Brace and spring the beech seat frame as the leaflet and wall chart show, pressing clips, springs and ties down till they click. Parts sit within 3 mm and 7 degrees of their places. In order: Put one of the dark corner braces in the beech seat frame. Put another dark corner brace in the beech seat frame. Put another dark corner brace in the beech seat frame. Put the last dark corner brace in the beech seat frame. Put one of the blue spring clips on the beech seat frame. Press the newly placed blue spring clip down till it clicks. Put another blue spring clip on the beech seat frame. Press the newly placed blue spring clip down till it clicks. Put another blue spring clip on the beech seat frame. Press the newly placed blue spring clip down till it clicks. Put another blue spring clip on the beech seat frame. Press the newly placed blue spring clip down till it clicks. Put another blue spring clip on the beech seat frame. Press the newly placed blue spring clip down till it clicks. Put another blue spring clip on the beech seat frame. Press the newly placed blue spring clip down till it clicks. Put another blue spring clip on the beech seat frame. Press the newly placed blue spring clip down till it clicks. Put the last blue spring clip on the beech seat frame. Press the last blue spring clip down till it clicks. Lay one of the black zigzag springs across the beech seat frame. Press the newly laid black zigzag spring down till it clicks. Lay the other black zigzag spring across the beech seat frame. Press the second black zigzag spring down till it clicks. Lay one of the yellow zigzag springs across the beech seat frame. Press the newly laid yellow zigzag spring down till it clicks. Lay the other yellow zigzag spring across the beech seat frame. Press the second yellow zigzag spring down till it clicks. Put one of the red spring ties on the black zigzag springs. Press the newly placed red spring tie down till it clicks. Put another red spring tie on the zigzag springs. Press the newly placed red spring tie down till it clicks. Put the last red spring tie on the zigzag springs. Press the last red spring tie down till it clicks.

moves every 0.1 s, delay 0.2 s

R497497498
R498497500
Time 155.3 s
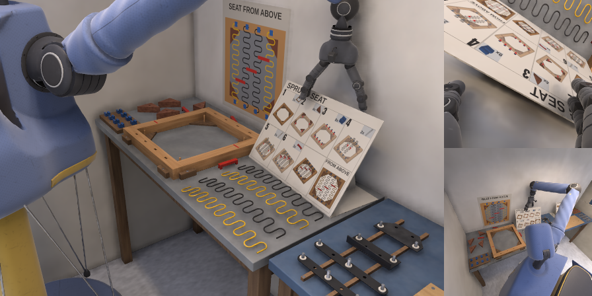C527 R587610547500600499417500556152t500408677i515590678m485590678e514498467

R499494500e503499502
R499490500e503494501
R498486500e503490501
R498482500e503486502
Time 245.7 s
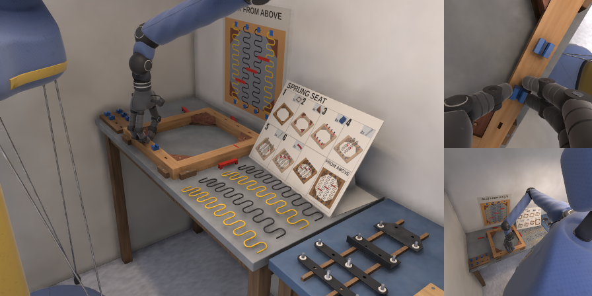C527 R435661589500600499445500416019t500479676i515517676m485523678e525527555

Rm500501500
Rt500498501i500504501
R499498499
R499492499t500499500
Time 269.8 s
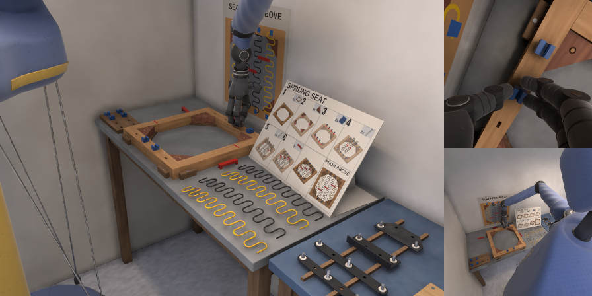C527 R520661623500600500448500415012t500481676i515513676m485518678e534511536

Rt500502499m500497499
Rt500499500m500501500
Rt500498500i500502500m500502500
Rt500497500i500504500m500503500
R499499500t500496500i500505500m500503500
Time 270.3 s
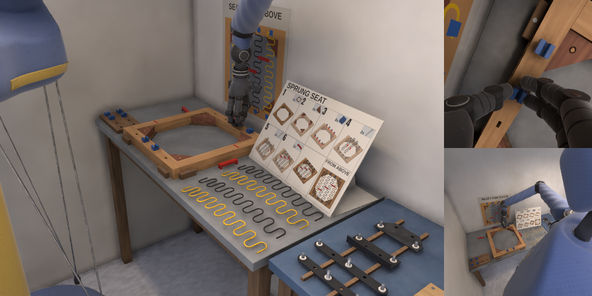C527 R520661623500600500448500415014t500480676i515513676m485520678e534511536

Rt500494500i500509501m500505500
Ri500508501
Ri500507501
Ri500504501
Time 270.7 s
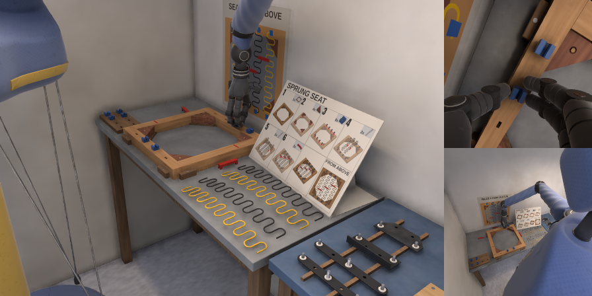C527 R520662623500600500448500415025t500475676i515520677m485524678e534511536

hold
R499492499
R499484499
R496483499500505500500
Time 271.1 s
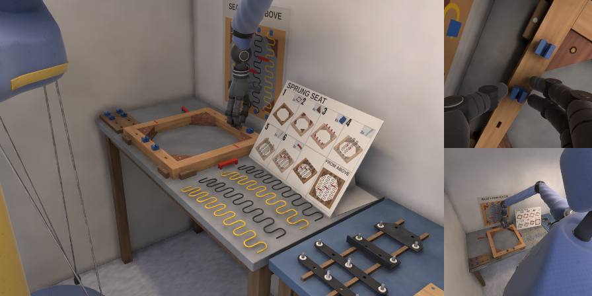C527 R520662623500600500448500415030t500473676i515525678m485526678e534511536

R492488498499512501500
R487494495497521503500
R483498493496528504500e499507502
R485500495497524503500e499506502
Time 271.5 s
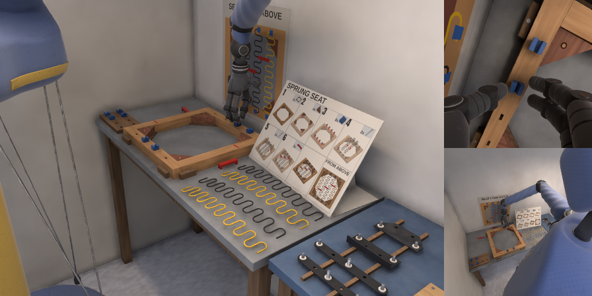C527 R519656623499600500441499419030t500473676i515525678m485526678e534509534

R491503497498514501500e499508503
R496505498499506501500
R498504500
R499504500500500500500
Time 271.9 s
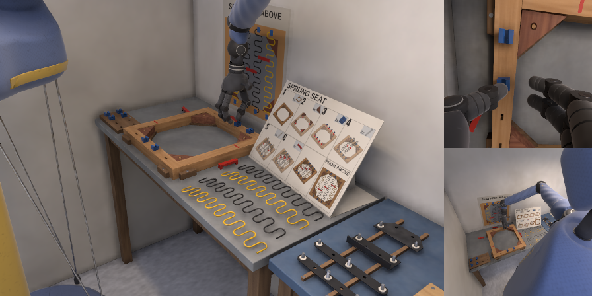C527 R513658621495600496418493443030t500473676i515525678m485526678e534513534

R498505500
R499506500t500498501
R499508499
R498508499t500495502
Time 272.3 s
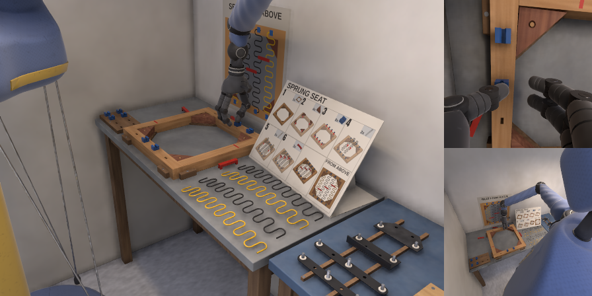C527 R513659621495600496418493444027t500476675i515525678m485526678e534514535

R498506499t500494503
R498501499t500493503
R498494498t500492504
R498492499t500491503
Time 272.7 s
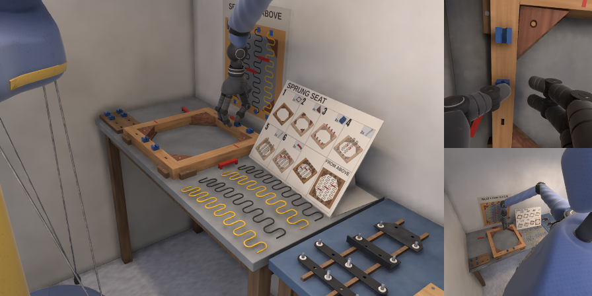C527 R514660621495600497417494444026t500477675i515525678m485526678e534514534

hold
R499496500t500494501
hold
Rt500499501i500499501m500498500
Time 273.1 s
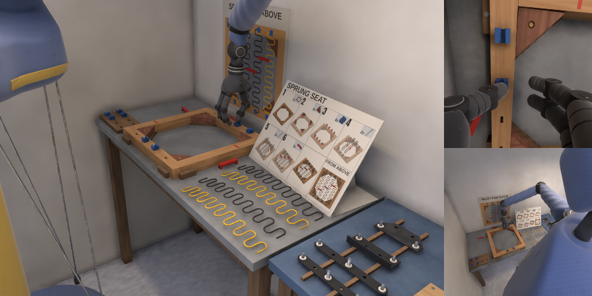C527 R513658620494600496418493444031t500472677i515525678m485526678e534513534

R498491500t500506499i500499500
R496481500t500510497i500497499m500496499
R486477503500499500500t500504499i500499500m500499500
R473481506500498500500
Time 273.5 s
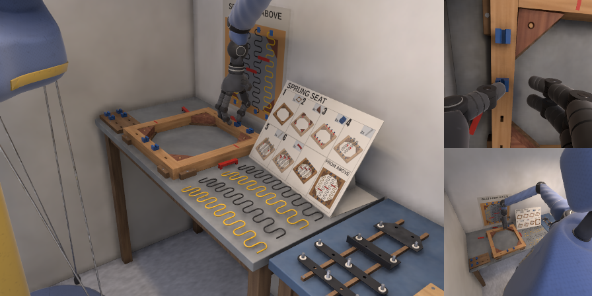C527 R513655621494600496418493444029t500473678i515524678m485524678e534511533

R456488511500496499500e495497519
R444495515500495499500e491500531
R436498517500495499500e489505534
R435499517501495500500e487507536
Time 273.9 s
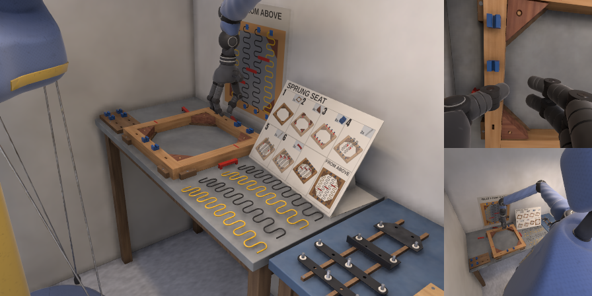C527 R503649623495600497419494441026t500475677i515524678m485523678e534509537

R435500516501494500500e485508538
R436498516501494499500e482508541
R436499515500495499500e480509542
R435499516501495500500e478508542
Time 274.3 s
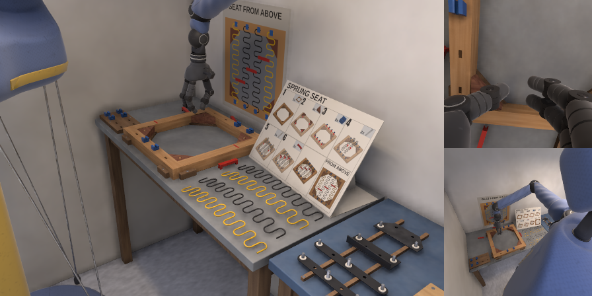C527 R476649631496600498424496435026t500475677i515524678m485523678e528511553

R435499517501495500500e475509543
R436498517501495500500e470508546
R435499516500494499500
R436499516501494499500
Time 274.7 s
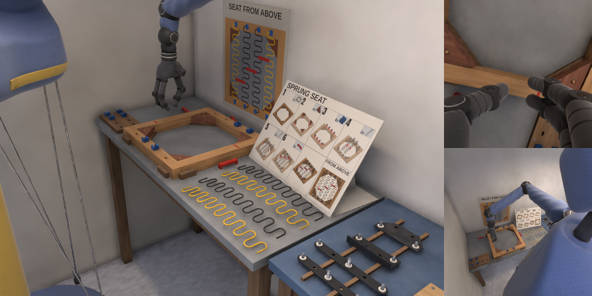C527 R445649640498600498430497428026t500475677i515524678m485523678e514515578

R436499516501495500500
R435499516501495500500e459509543
R436499516501495499500e457506542
R437500516501495499500e454508540
